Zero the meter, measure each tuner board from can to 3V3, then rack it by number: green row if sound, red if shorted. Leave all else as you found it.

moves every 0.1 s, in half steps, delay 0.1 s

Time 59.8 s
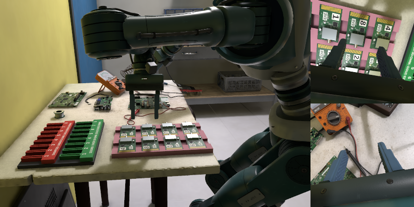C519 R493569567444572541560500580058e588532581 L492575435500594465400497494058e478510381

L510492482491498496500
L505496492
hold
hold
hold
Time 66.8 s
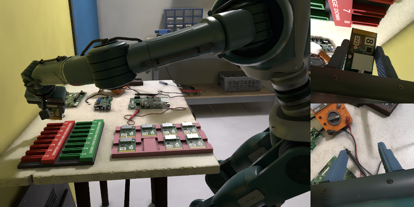C519 R493569567444572541560500580058e588532581 L412578465486571569401488492049e479525383

hold
L502500499
hold
hold
L503510505500502500500
L505518509497504499500
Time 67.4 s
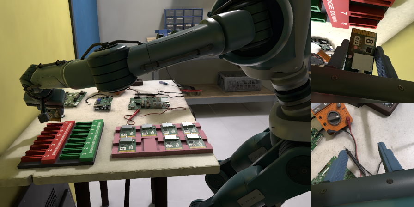C519 R493569567444572541560500580058e588532581 L411579465486570570401488492049e479526384

L504516507
L503510501499502498500
L500510500500500493500
L497512499501500486500
L495514499501500483500
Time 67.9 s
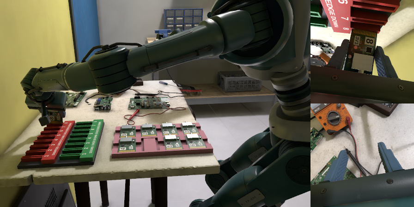C519 R493568567444572541560500580058e588532581 L412583466489571570401490494049e479528387

L496516500501500486500
L497510499500500493500
hold
L500502500
hold
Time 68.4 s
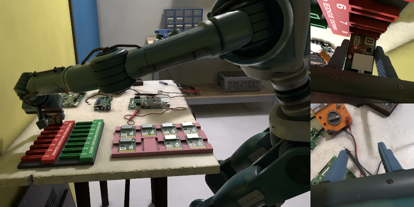C519 R493568567444572541560500580058e588532581 L411585466496571570400500494049e478530393

L500502500500500500510
hold
hold
hold
L499496498
L501480483
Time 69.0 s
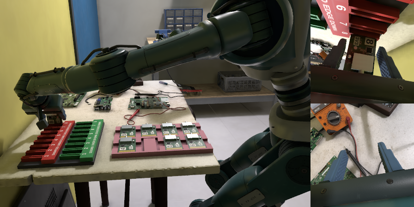C519 R493569567444572541560500580058e588532581 L411585466496571570400500494059e478530392

L506460464
L521452453493500500500e506462436
L539458456483500499500
L560480471473500498500
L576504487467500496500
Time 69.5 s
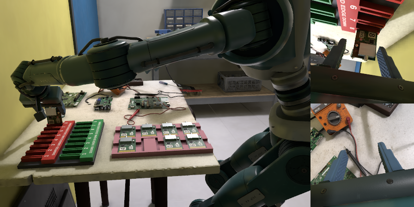C519 R493568567444572541560500580058e588532581 L416577457496575566400499494059e480523380

L582514497463500497500
L582514497463500497500
L582514497463502497500e495468503
L584514496460500496500
L584512496460500496500
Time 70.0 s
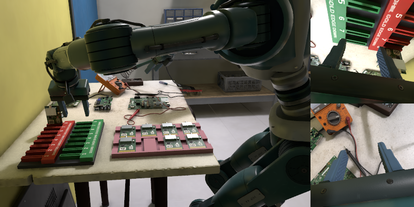C519 R493569567444572541560500580058e588532581 L437579455497592539400500494059e481514374

L584512496462500495500
L582512497463500497500
L582510497461500498500e483482545
L584510496461500498500
L583508494462500495500
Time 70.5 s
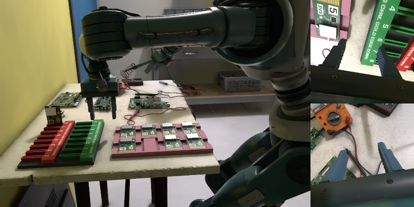C519 R493569567444572541560500580058e588532581 L459582454500600504400500493059e478509382

L583508494462500495500
L581508495461500498500
L582508497461500498500
L584506496461500498500e494506583
L584506496463498497500e498506583
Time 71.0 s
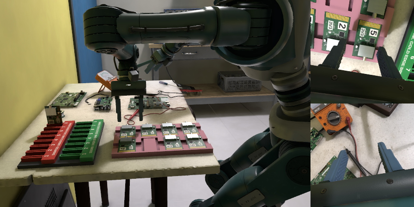C519 R493568567444572541560500580058e588532581 L481585453502595470400500493059e474509399

L584504496462498495500
L582504497462500495500
L581504498463500497500
L572504499467500499500e518514580
L556502499473500498500e518498569
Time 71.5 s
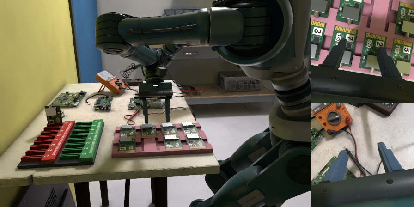C519 R493569567444572541560500580058e588532581 L502586452505579439400500492059e476513421

L531500500e512496539
L512500500e505494516
L502500499500500500500e500500500
Le500500500
hold
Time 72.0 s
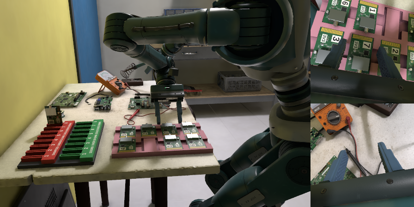C519 R493569567444572541560500580058e588532581 L510586452505571430400500493059e478513431

hold
L500518500
L500534500
L500536500
L500528500
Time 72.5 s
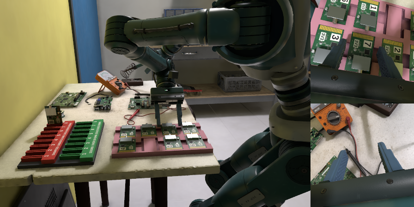C519 R493569567444572541560500580058e588532581 L510590452505571430400500493059e479515431

L500516500
L500506500
hold
L500500500500500500460
L500500500500500500460
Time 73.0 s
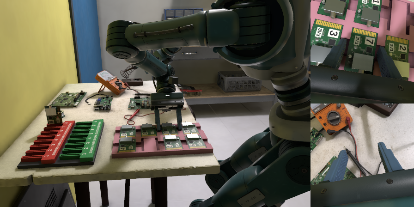C519 R493568567444572541560500580058e588532581 L510593452505571430400500493058e479518432

L500502500500500500460
L500502500500500500490
L500500500500500500490
L500500500500500500490
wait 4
L498474501
L494450501504500500500
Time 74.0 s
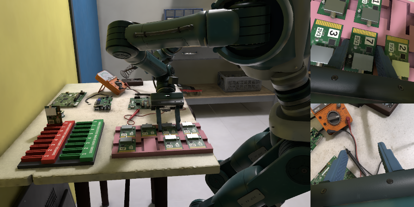C519 R493569567444572541560500580058e588532581 L510593452505571429400500493049e479518432

L475450501515502502500
L454466502527502502500
L442482505534502503500
L440492506536502506500
L440498506536502506500e491474426
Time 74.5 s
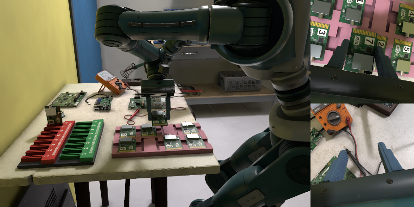C519 R493569567444572541560500580058e588532581 L500583453503584446400499494049e475508420

L440498508536502506500e494476424
L440498508538502505500
L441498507538502505500
L439496507536502506500
L439496507536502506500
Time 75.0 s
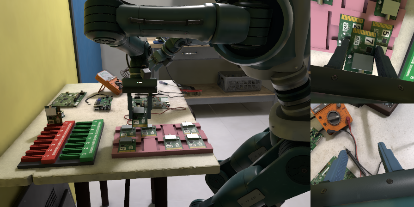C519 R493569567444572541560500580058e588532581 L484583455497597477400496495049e474504400

L440496508538502505500
L441496507538502505500
L440494506536502506500
L439492507536502506500
L440492508538502505500
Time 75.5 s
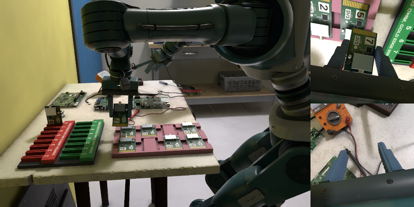C519 R493569567444572541560500580058e588532581 L468581457492599511400493495049e478506380

L441492507538502505500e520512448
L441492507537502503500e521510457
L441492507538502505500
L440490506538502505500
L442490505536502506500
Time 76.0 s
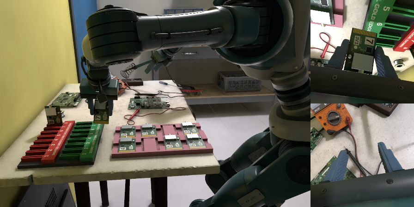C519 R493569567444572541560500580058e588532581 L453579459489589544401490494049e484509368

L440488506536502506500
L442492505535500504500
L453504503528500504500
L469518502519500505500
L487516501
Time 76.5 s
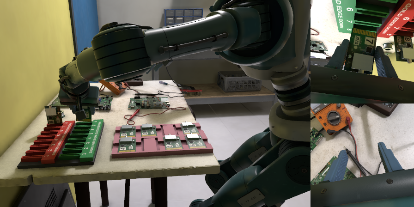C519 R493569567444572541560500580058e588532581 L439578460486572568401488492049e487516363

L497506499503500501500
hold
L500500500
L500502500
L501508502500502500500
L504514502
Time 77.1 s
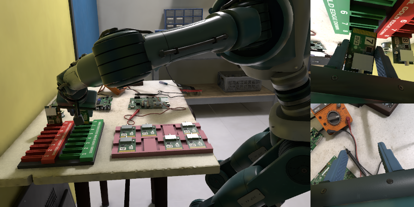C519 R493569567444572541560500580058e588532581 L437580460485570570401488492049e487518363

L504514502499502498500
L503510501498502497500
L498508501499500491500
L495510499501500486500
L495514499502500485500
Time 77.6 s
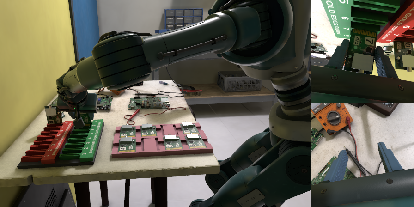C519 R493569567444572541560500580058e588532581 L438583460489571569401491493049e487520365

L495514499502500487500
L497510499
hold
hold
L500500500500500500510
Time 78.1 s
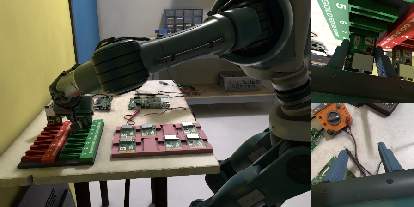C519 R493568567444572541560500580058e588532581 L437585460495571570400500493049e486522367

hold
hold
L500500500
L501490490
L502470473e508480479
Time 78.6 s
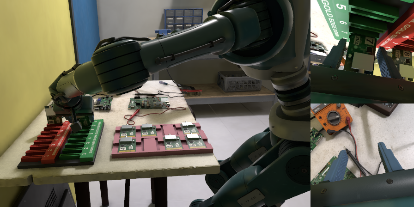C519 R493569567444572541560500580058e588532581 L437585460495571570400500493059e486522367

L511456456497500499500e516468465
L527456449489500497500
L548472455477500497500
L564492471468500498500
L575510481463502497500
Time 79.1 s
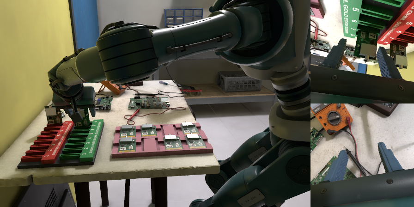C519 R493568567444572541560500580058e588532581 L442576450495576564400500493059e491515358

L577516484462502495500
L577516484463500497500
L577514484463500497500
L577512484461500498500e484486519
L577512484460500496500e477484528
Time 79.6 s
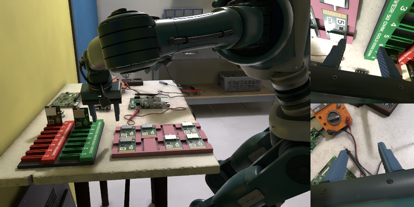C519 R493569567444572541560500580058e588532581 L462580445498593536400500493059e491511358

L577512484460500496500e473490537
L578512481462500495500e472494543
L576510482463500497500e469496549
L577508484461500498500e466498560
L579508483461500498500e466500567
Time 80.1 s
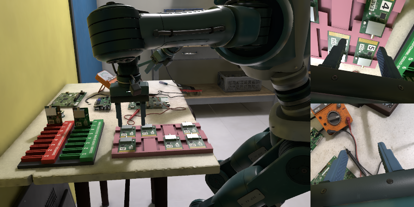C519 R493568567444572541560500580058e588532581 L483583440500600501400500493059e484508367

L578508481462500495500e468502575
L578508481462500495500e471504583
L576508482461500498500
L577506484461500498500
L577504484463500497500
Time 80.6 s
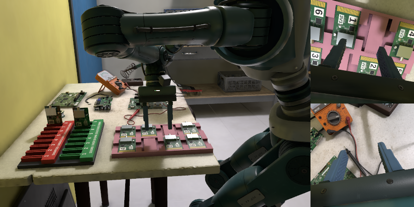C519 R493569567444572541560500580058e588532581 L501585436502595470400500492059e476509388

L577504484462500495500
L577504484462500495500
L571504486466500497500
L563502488470500497500
L544502492478498499500
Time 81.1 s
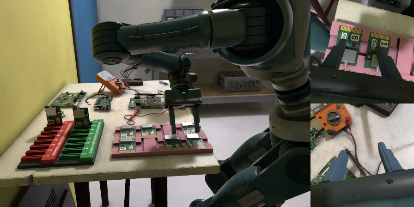C519 R493569567444572541560500580058e588532581 L523586432505577437400500493059e475518412

L521502497490498499500
hold
hold
hold
L498516501
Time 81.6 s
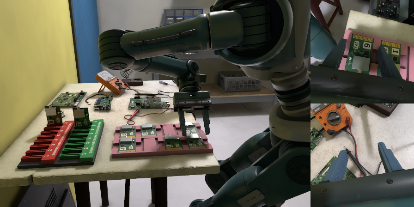C519 R493568567444572541560500580058e588532581 L529586431506571430400500492059e476522419

L497532499500502500500
L499536498
L500528500
hold
L500504500
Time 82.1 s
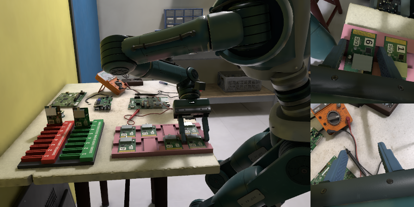C519 R493569567444572541560500580058e588532581 L529593430505571429400500493059e477526419

hold
L500500500500500500460
L500500500500500500460
L500500500500500500460
L500500500500500500460
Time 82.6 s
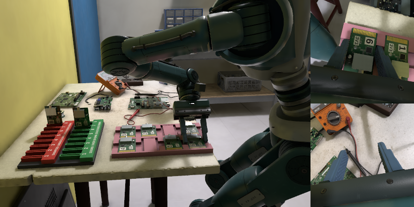C519 R493569567444572541560500580058e588532581 L529593430505571429400500493049e477526419

L500500500500500500490
L500500500500500500490
L500500500500500500490
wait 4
L498472501
L490448503504500500500
L460450508515500502500
L429466510525502503500e482436427
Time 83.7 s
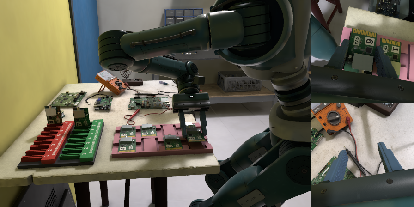C519 R493569567444572541560500580058e588532581 L528588431505572431400500493049e476523418

L409484512534502505500e488442407
L404494516538502505500e499454401
L403500517538502505500
L403500517538502505500
L403498517536502506500
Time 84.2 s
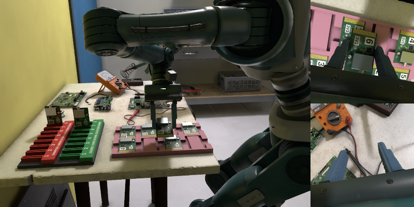C519 R493569567444572541560500580058e588532581 L503583435501591458400498494049e475510395

L403496517537502508500
L403496517537502508500
L403498517538502505500
L404496518538502505500e526500442
L404496518539502507500e525500452
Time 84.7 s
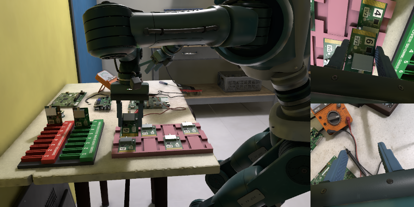C519 R493568567444572541560500580058e588532581 L477582439496600491400496494049e481508373

L404494518539502507500e521504462
L403494517538502505500e518506468
L403492517538502505500
L404492518537502508500
L405492517537502508500
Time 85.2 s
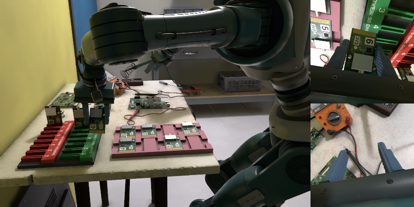C519 R493568567444572541560500580058e588532581 L451581444491596525400492495049e486509364

L405492517538502505500
L404490518538502505500
L404490518538502505500
L405490517538502505500
L412492516536502506500
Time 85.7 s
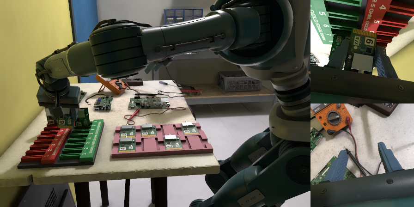C519 R493568567444572541560500580058e588532581 L426578448487582556401489494049e486515365

L436506513528500504500
L462520511517500501500e491524528
L485518507
hold
hold
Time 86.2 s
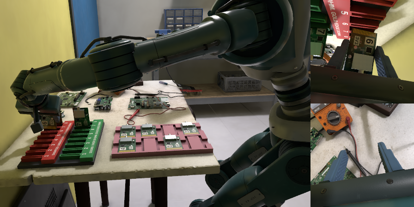C519 R493569567444572541560500580058e588532581 L413580450486570570401488492049e483523373

hold
hold
L501510502500502500500
L501516502
L501516502499502498500
L503510501
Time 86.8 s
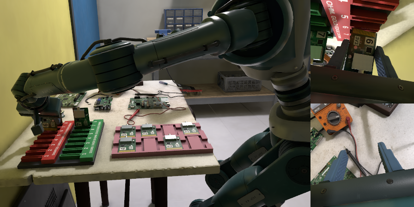C519 R493569567444572541560500580058e588532581 L413582450487570570401488493049e483524374

L500508500499500491500
L497510499501500486500
L496514500500500484500
L496514500502500487500
L497508499500500493500
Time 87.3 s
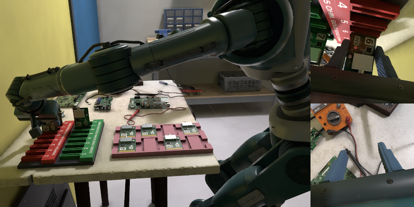C519 R493569567444572541560500580058e588532581 L413584450493571570400497494049e481525378

hold
hold
L500502500500500500510
hold
hold
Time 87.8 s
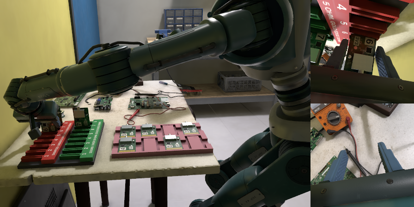C519 R493569567444572541560500580058e588532581 L413585450495571570400500494056e481526380

hold
L501496497
L500480481
L504462465
L515454456492500498500
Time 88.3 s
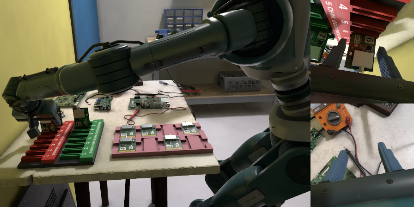C519 R493569567444572541560500580058e588532581 L413583447495571570400500494059e481526379

L530460461483500499500
L543482479473500498500
L553504499466500497500
L556514508463500497500e496464498
L557514510461500498500
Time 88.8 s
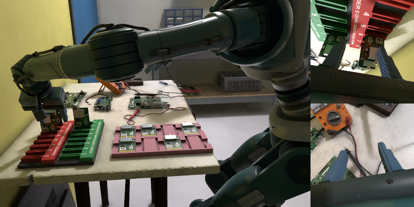C519 R493569567444572541560500580058e588532581 L423578442496585553400500493059e484517369

L559514509460500496500
L559514509462500495500
L556514508463500497500
L556512508461500498500
L558510507460500496500
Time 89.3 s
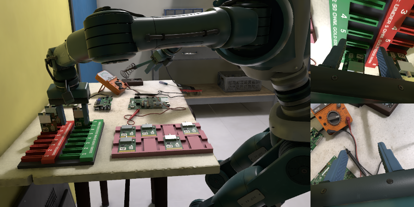C519 R493568567444572541560500580058e588532581 L438581444499598521400500493059e482510372

L558510507460500496500
L558510507463500497500
L556510508463500497500e482486560
L556510508461500498500
L557508510461500498500
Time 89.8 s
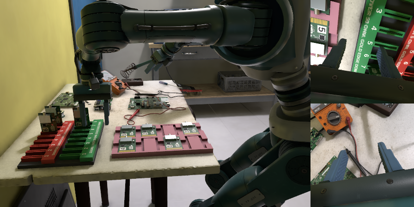C519 R493568567444572541560500580058e588532581 L453584446501599485400500492059e477507385

L558508507462500495500
L558506507462500495500
L558506507461500498500
L557506510461500498500
L552504509466500497500
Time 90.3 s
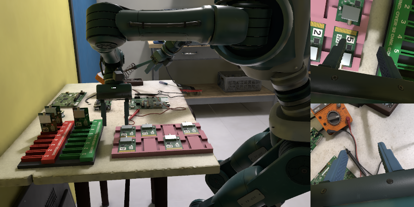C519 R493569567444572541560500580058e588532581 L469586448503588452400500492059e474507404

L544504506470500497500e506508564
L528502504483500499500e505504539
hold
hold
hold
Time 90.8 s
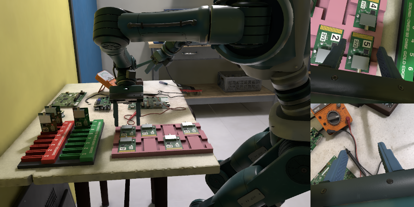C519 R493569567444572541560500580058e588532581 L476587449505578437400500492059e475509417

L500516500
L500532500499500498500
L502536499
L500526500
L500514500
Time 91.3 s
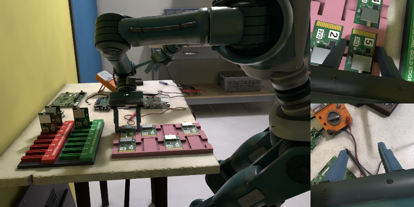C519 R493569567444572541560500580058e588532581 L476592449505578437400501492059e475513418

hold
hold
L500502500500500500460
L500502500500500500460
L502500499500500500460
L502500499500500500490
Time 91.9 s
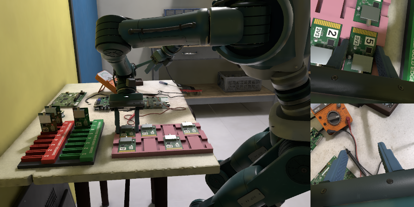C519 R493569567444572541560500580058e588532581 L476593449505578437400500492049e475514418

L500502500500500500490
L500500500500500500490
hold
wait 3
L500474500502500499500
L497450499504500500500
